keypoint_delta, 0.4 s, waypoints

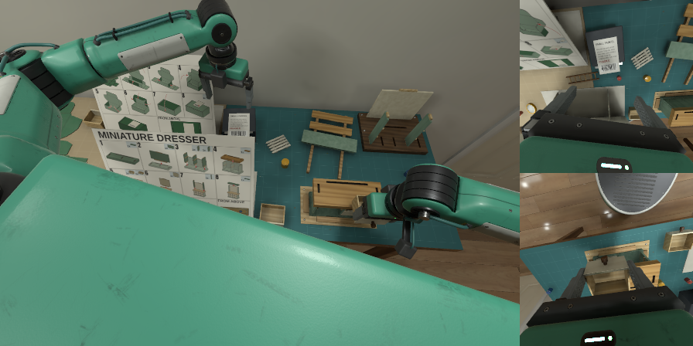R 282 572 178, 1 100 10, -100 0 7, 76. L -87 493 494, 0 100 0, 95 0 -32, 110. Base. Camera 753, 0 89 47, 100 0 0

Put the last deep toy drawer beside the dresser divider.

R467541462491498512510498511 L500500500
